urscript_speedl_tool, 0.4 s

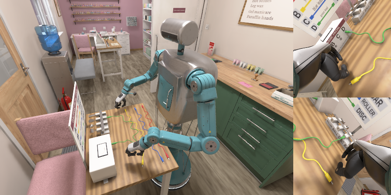R -221 761 986, -2 100 1, -80 0 -60, 9, tips 17 30 107, 18 64 107, 7 43 74. L -66 761 518, 0 100 -1, 100 0 -2, 9, tips 18 -30 106, 18 -64 108, 6 -43 74. Base. Camera 1640, 0 55 83, 100 0 0

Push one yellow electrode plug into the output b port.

speedl(in_tool([-0.028, -0.065, 0.010, 0.02, 0.01, 0.61]), a=5) # right
rq_move(232) # right
set_thumb([0.000, 0.000, 0.000]) # right
set_index([0.000, 0.000, 0.000]) # right
set_middle([0.000, 0.000, 0.000]) # right
speedl(in_tool([-0.061, 0.068, 0.008, -0.01, 0.00, -0.60]), a=5) # left
rq_move(231) # left
set_thumb([0.000, 0.000, 0.000]) # left
set_index([0.000, 0.000, 0.000]) # left
set_middle([0.000, 0.000, 0.000]) # left
set_base([0.000, 0.000, 0.000])
